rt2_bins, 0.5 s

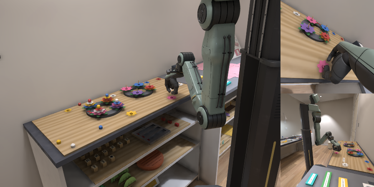R 206 -384 38, 0 0 -100, 38 -93 0, 8, tips 22 37 129, 24 76 131, 8 53 89, -13 48 80. Base. Camera 324 800 514, 6 -93 -37, -100 -4 -6

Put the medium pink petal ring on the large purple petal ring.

0 128 128 109 128 128 128 237 128 128 128 128 128 128 128 128 128 128 128 128 128 128 128
